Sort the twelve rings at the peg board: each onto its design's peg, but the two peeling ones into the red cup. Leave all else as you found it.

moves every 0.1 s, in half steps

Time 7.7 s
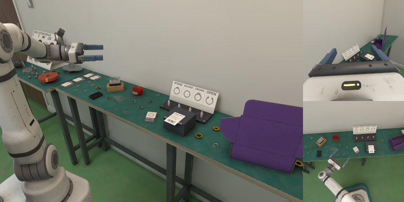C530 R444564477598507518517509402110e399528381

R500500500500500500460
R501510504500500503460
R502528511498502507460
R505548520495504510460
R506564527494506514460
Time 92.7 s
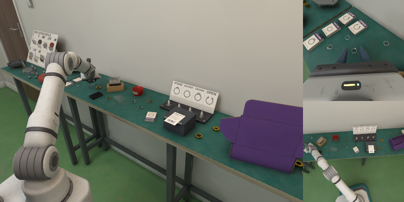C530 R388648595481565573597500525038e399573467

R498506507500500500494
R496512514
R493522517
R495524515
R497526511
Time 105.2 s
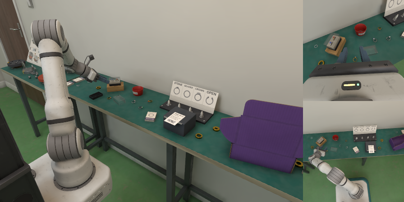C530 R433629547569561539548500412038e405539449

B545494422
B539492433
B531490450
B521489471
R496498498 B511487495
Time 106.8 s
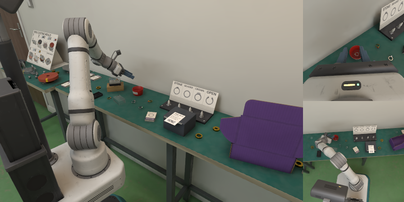C530 R464628560575561526533500406038e425540467

R434500565501488499500
R423500570503486497500
R420500575501486499500
R418502576501484499500
R417502578501484499500
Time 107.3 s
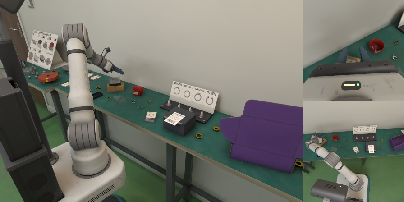C530 R444628580572559536545500411038e418548478

R417506575501484499500
R418514574503484497500
R418522571503484497500
R420536567501486499500
R425548560500486500500
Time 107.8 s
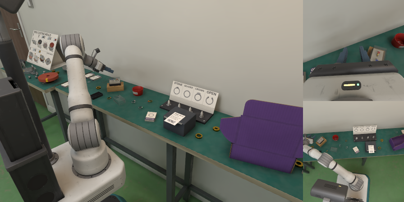C530 R423634599568558546556500417038e408560490

R438554551498488504500
R454554542495490507500
R474550528495494507500
R491544519
R501530510499498501500
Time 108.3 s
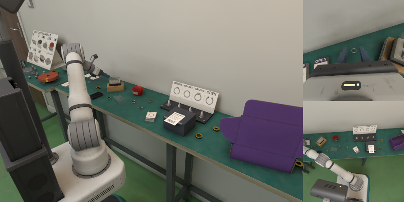C530 R415647608563562548560500420038e403573499

R504518504
hold
R501502501
hold
hold
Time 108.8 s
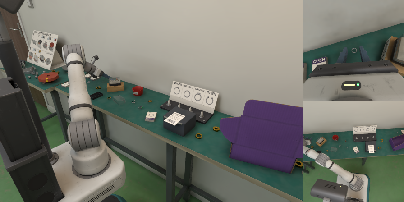C530 R416649608562562548561500421038e404574500

R507506505501500501494
R512512511
R518520514
R518524514
R514526509
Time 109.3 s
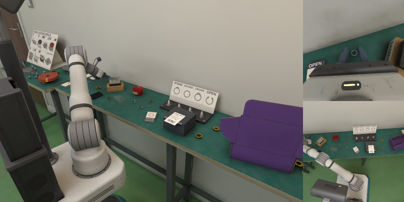C530 R419653611562562548561500421032e405577502

R506526503
R500518500
R500512500
R500508500
hold
hold
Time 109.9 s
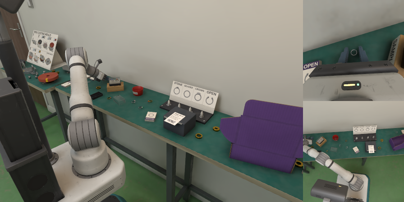C530 R420656611562561548561500421032e405579503

R500506500499500501497
hold
hold
R499506501500500500497
hold
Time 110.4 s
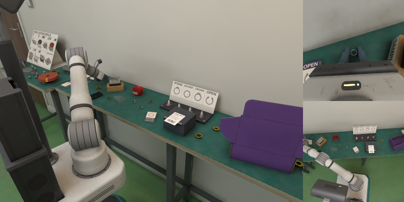C530 R420656611563561548561500421026e405579503

R499506501500500500497
hold
R500508500499500501497
hold
R500506500499500501497
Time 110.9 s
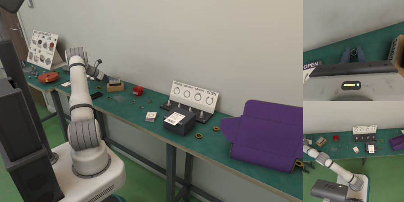C530 R420656611563562548561500420020e405579503

hold
R500506500500500500497
hold
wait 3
R500500500
R500488500
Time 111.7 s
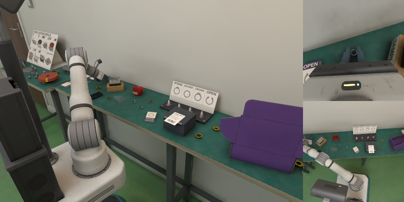C530 R419656611563561548561500420020e405579503

R500470500
R504450496500502500500
R518438487501506499500
R531430475503510494500
R550430460505514493500
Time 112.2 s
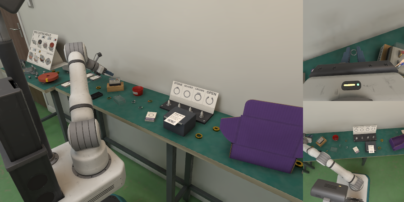C530 R423643608565560546558500418020e407572499

R564434448505518493500
R577444442503516497500
R581454438500514500500
R583464433499512501500
R580474430499512501500
